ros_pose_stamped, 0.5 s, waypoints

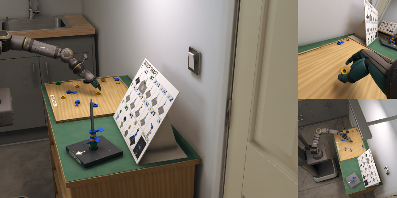R 590 108 45, 48 13 -87, 28 -96 0, 22, tips 13 15 104, 13 64 105, 6 36 62. Base. Camera 212 -1771 760, 30 87 -38, 94 -33 0
pose: {position: {x: 0.5902, y: 0.1084, z: 0.0450}, orientation: {x: -0.957, y: -0.135, z: -0.256, w: 0.034}}
gripper: {position: 0.0225}
thumb: {thumb_x: 0.0129, thumb_y: 0.0149, thumb_z: 0.1042}
index: {index_x: 0.0127, index_y: 0.0635, index_z: 0.1052}
middle: {middle_x: 0.0056, middle_y: 0.0363, middle_z: 0.0621}
base: {forward: 0.0000, left: 0.0000, turn_left: 0.000}

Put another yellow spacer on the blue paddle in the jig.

pose: {position: {x: 0.5907, y: 0.0976, z: 0.0190}, orientation: {x: -0.957, y: -0.136, z: -0.256, w: 0.034}}
gripper: {position: 0.0121}
thumb: {thumb_x: 0.0130, thumb_y: 0.0210, thumb_z: 0.1043}
index: {index_x: 0.0127, index_y: 0.0551, index_z: 0.1052}
middle: {middle_x: 0.0056, middle_y: 0.0364, middle_z: 0.0615}
base: {forward: 0.0001, left: 0.0001, turn_left: 0.000}
